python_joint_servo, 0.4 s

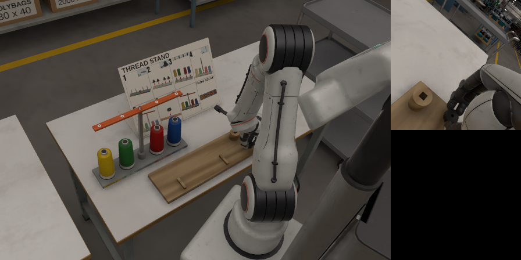R joints 51 22 140 -117 35 144, 268 -401 818, -1 -3 -100, -17 -98 3, 21, tips 22 45 176, 34 88 178, 9 87 177, -14 58 81, -31 59 74. Torso joints 552. Base. Camera -15 523 1890, 34 -58 -74, -81 -58 8
arm.servo_j([0.883, 0.392, 2.444, -2.046, 0.609, 2.514])
arm.gripper.move(0.021)
arm.move_thumb(0.022, 0.045, 0.176)
arm.move_index(0.034, 0.088, 0.178)
arm.move_middle(0.009, 0.087, 0.177)
arm.move_ring(-0.014, 0.058, 0.081)
arm.move_little(-0.031, 0.059, 0.074)
torso.move(0.552)
base.move(0.000, 0.000, 0.000)

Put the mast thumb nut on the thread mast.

arm.servo_j([0.810, 0.149, 2.503, -1.766, 0.533, 2.173])
arm.gripper.move(0.006)
arm.move_thumb(0.024, 0.061, 0.172)
arm.move_index(0.032, 0.078, 0.175)
arm.move_middle(0.008, 0.079, 0.174)
arm.move_ring(-0.014, 0.060, 0.080)
arm.move_little(-0.031, 0.060, 0.072)
